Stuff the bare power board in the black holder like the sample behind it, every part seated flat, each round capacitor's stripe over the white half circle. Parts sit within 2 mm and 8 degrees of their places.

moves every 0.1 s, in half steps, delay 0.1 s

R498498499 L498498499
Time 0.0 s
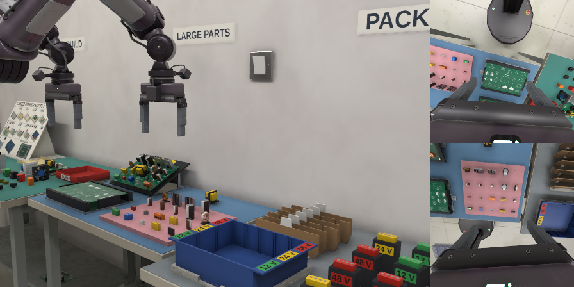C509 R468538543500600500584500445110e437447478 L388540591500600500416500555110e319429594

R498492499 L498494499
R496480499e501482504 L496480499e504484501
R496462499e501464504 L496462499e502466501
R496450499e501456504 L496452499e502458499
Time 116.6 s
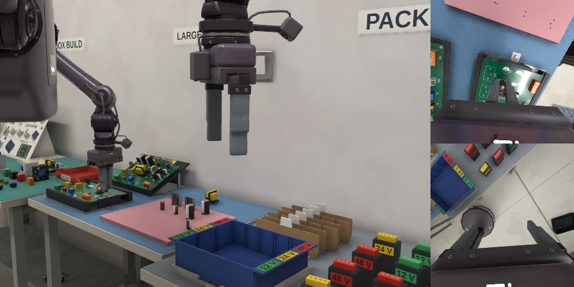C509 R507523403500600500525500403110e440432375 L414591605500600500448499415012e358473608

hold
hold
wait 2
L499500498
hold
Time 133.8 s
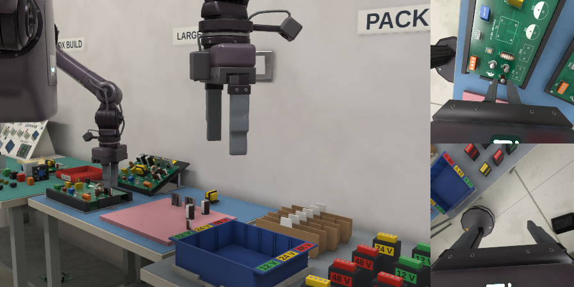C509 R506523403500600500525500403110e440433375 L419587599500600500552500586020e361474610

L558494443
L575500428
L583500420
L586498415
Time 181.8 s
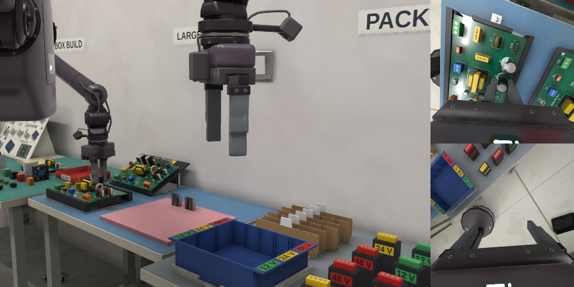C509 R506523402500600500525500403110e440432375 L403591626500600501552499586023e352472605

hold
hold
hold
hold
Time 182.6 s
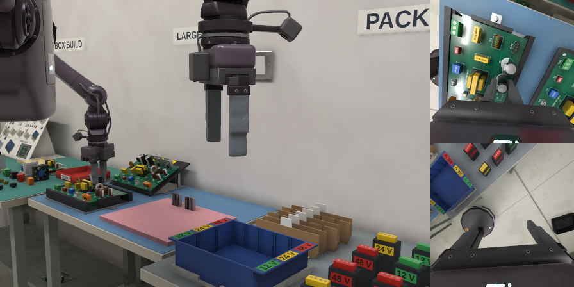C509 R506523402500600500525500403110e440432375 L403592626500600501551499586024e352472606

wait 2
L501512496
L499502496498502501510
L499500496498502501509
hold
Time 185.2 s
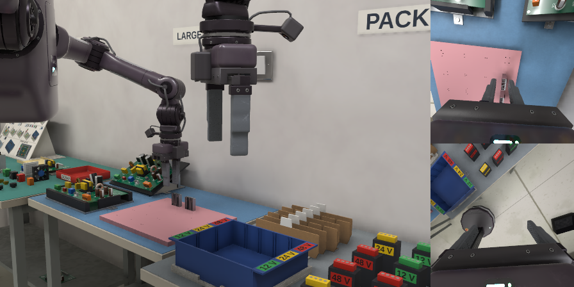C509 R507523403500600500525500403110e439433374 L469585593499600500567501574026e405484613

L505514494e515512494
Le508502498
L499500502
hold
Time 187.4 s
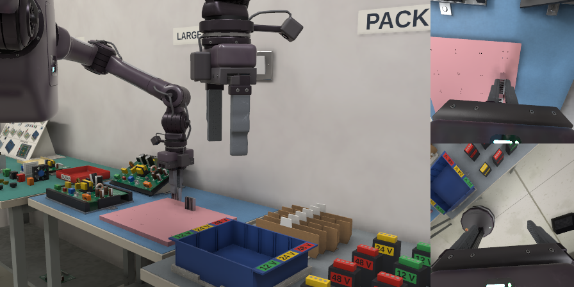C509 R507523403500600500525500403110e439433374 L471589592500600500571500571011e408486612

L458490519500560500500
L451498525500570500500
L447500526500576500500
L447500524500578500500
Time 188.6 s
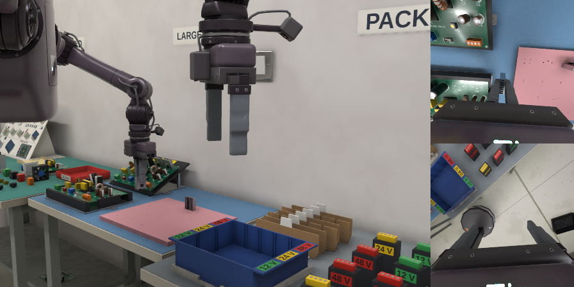C509 R506523403500600500525500403110e440433374 L440585607500600500567500426011e376479614

L449500525502580499500
L449500525502580499500
Re504500501 L447498524500578500500e456496486
L448498523500578500500e456498484
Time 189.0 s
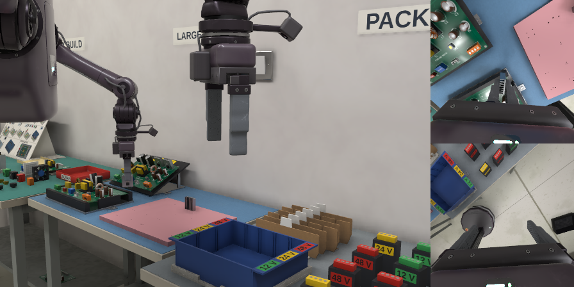C509 R506523403500600500525500403110e440433374 L428585612500600500513500401011e366477611

L448498523500578500500
L448500521500574500500
L456500521500566500500
L467502516500552500500
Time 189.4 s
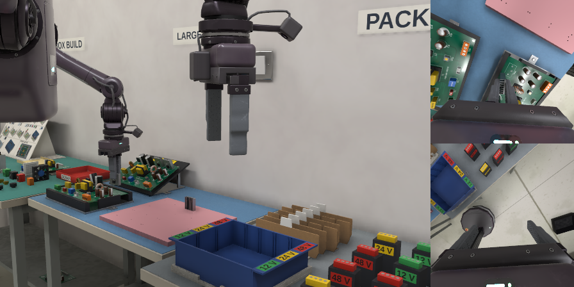C509 R506523403500600500525500403110e440433374 L417585617500600500457500410011e356475608

L478508509500536500500
L487512504502518499500
L494512502502506499500
hold
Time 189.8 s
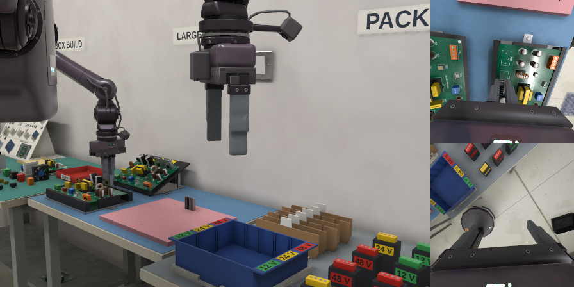C509 R506523403500600500525500403110e440433374 L412587620500600500433500426011e354473606

hold
L499500498500500500500
hold
hold
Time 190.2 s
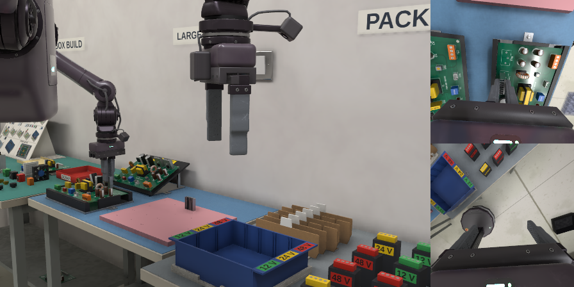C509 R506523403500600500525500403110e440433374 L412588620500600500432500426011e354473607

L499502498
L501506498
L498504499
L494500502
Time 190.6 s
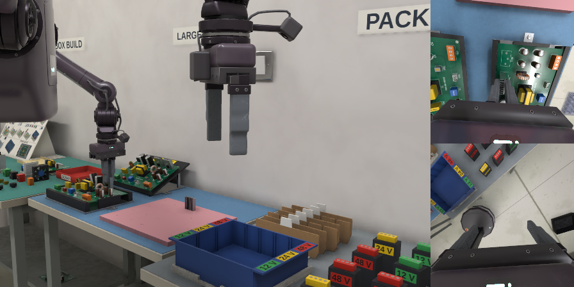C509 R506523403500600500525500403110e440433374 L412589620500600500432500426011e355474607

L496504501
L498506499
L499504498
hold
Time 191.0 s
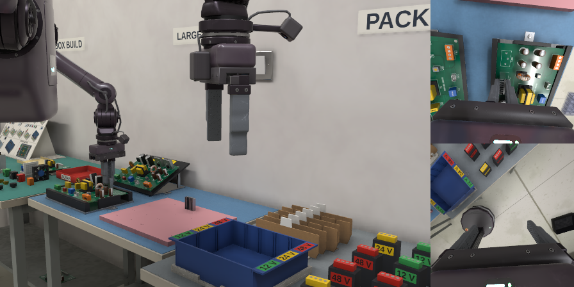C509 R506523403500600500525500403110e440433374 L412590620500600500432500426011e355474607

hold
L498500499500500500510
L498500499500500500508
hold
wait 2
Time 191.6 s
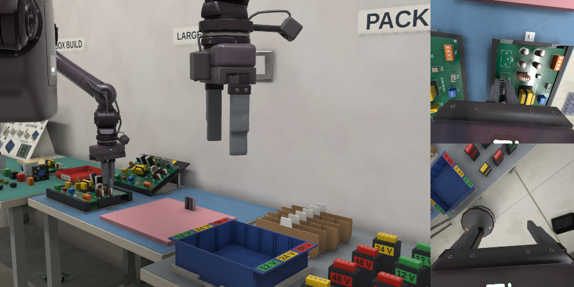C509 R506523403500600500525500403110e440433374 L412590620500600500432500426013e356474607

L499498498
L499496498
L499482498e488504495
L499464498
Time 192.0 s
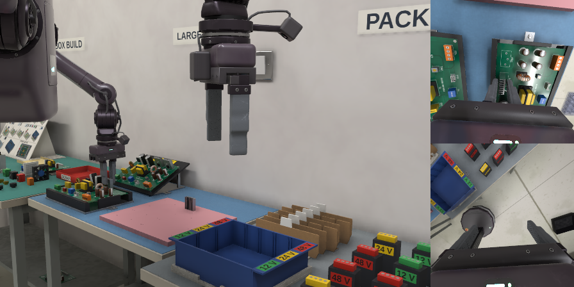C509 R506523403500600500525500403110e440433374 L412590620500600500432500426019e356474607

L508452493
L523448485500500500507
L548464471
L571486458
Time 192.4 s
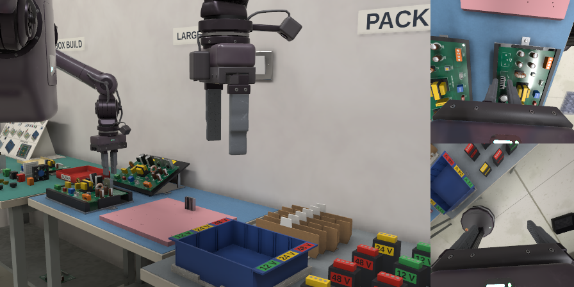C509 R506523403500600500525500403110e440433374 L414581619500600500432500426019e352474606

L591498448
L602500441
L603500439
L603498439
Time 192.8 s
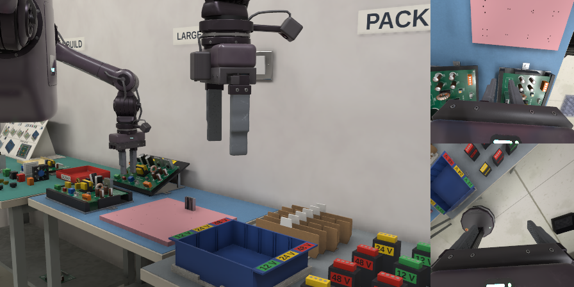C509 R507523403500600500525500403110e440433374 L431579610500600500432500426026e368477612

L603496439
L601498439e619510501
L603502439e622510489
L604506443
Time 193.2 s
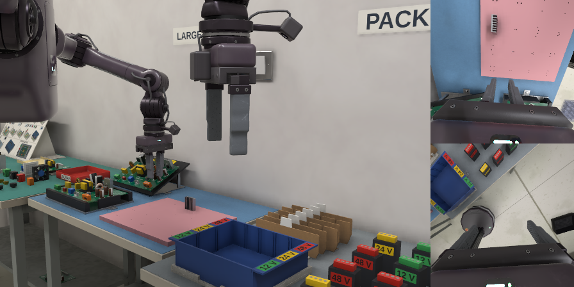C509 R506523403500600500525500403110e440433374 L457579595500600500432500426026e393481615

L591526446
L578542452
L553540468
L530530481
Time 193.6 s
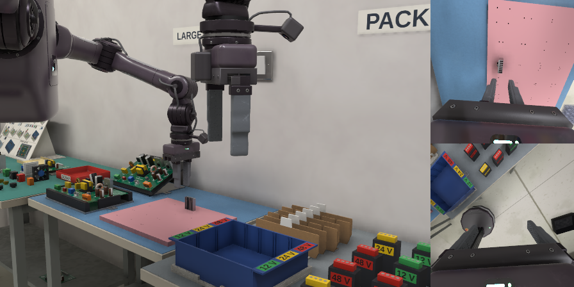C509 R507523403500600500525500403110e440433374 L478585584499600500432500426026e416486609

L512514492
hold
hold
hold
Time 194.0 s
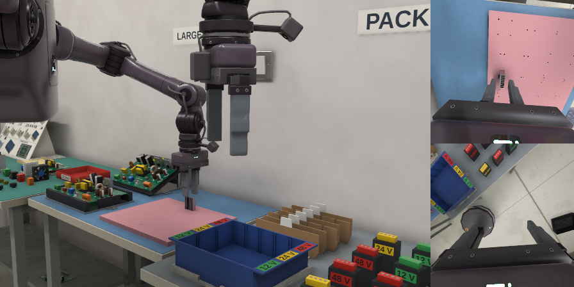C509 R506523403500600500525500403110e439433374 L483589581500600500432500426026e421488606

L498500501
hold
L497500503
hold
hold
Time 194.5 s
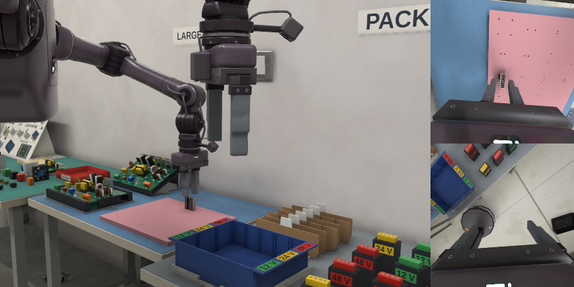C509 R507523403500600500525500403110e439433374 L483589581500600500432500426026e421488607

hold
L498516501
L498530501
L498528501
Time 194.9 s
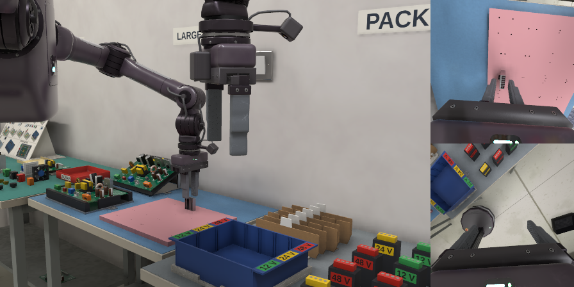C509 R506523403500600500525500403110e439433374 L483592581500600500432500426026e421489606

L498518501500500500482
hold
hold
L498498501
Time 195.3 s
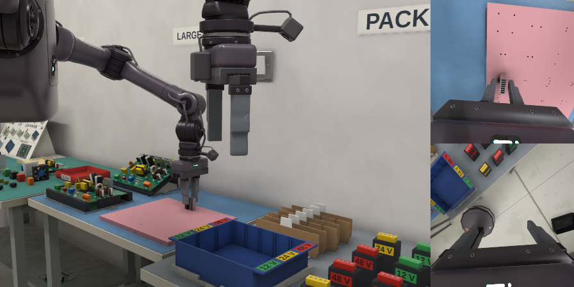C509 R507523403500600500525500403110e439433374 L483595581500600500432500426026e422491605

hold
hold
L498496499
L498484499
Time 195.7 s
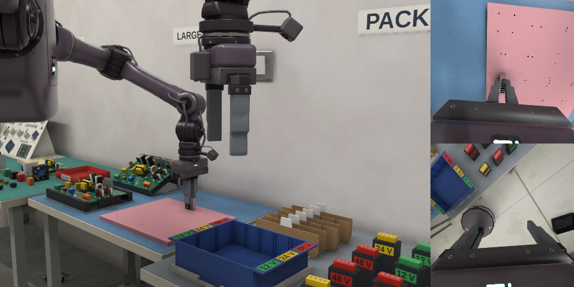C509 R507523403500600500525500403110e439433374 L483595581500600500432500426011e422491605

L496468501499496498496
L489456505499486498500
L480456510500474500500
L467472516501456502500
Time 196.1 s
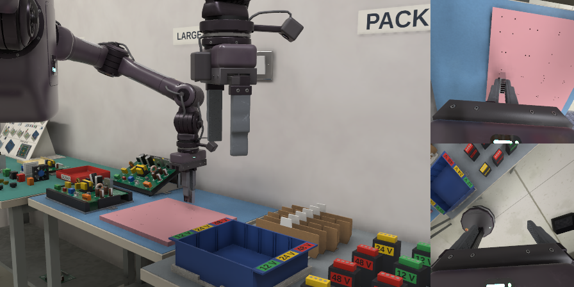C509 R507523403500600500525500403110e439433374 L481588582501600500438501422011e420488607

L456490521498440501500
L449500525498430501500
L447500526500424500500e454494515
L447500526500422500500
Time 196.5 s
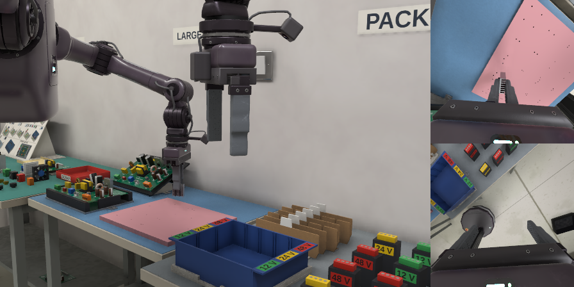C509 R507523403500600500525500403110e439433374 L472586587500600500481500402011e410487611

L447500526500422500500
L445500526500422500500
L445498526500422500500
L445498526500422500500
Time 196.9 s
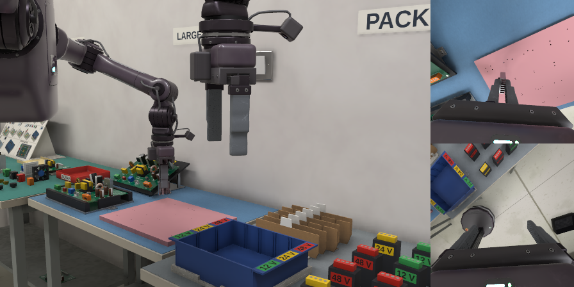C509 R507523403500600500525500403110e440433374 L460586592500600500540500408011e398486614

L445500526500424500500
L445500526500422500500
L447498526500422500500
L447498526498422501500
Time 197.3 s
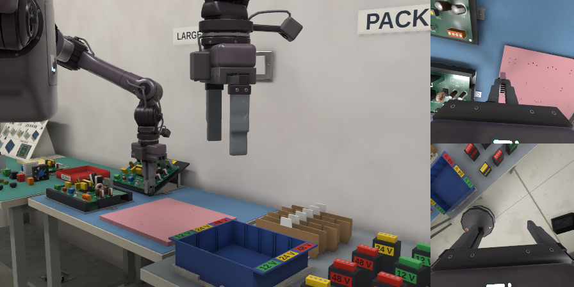C509 R506523403500600500525500403110e440433374 L448586598500600500584500446011e386483615

L447500526498424501500
L447500524500424500500
L445498524500422500500
L447498526500422500500
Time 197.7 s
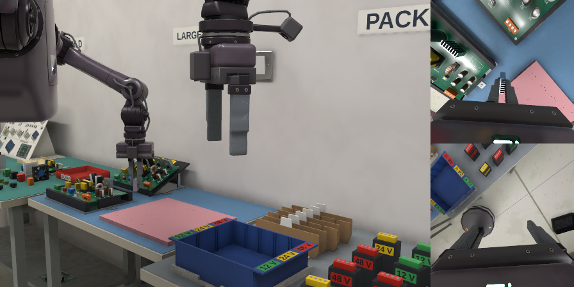C509 R506523403500600500525500403110e440433374 L437586604500600500600500503011e375479614

L447500526500424500500
L449500525500428500500
L452500522500434500500e464488490
L465502514500448500500e472494491
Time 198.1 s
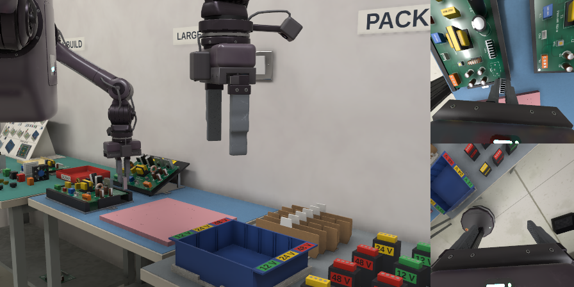C509 R506523403500600500525500403110e440433374 L427586609500600500586500551011e366474611

L478504509500466500500e486500496
L487508506501482502500
L494510502
L498506499500500500500
